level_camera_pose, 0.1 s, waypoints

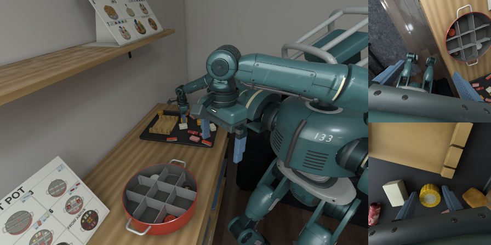R -46 696 1192, 0 100 0, -20 0 98, 56. L 75 323 414, 0 100 0, -54 0 84, 110. Base. Camera 725, -3 52 85, 100 6 0
R488674548500600500480500598056 L519581354500600500446500584110 B500500500

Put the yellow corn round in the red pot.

R489674548500600500480500598053
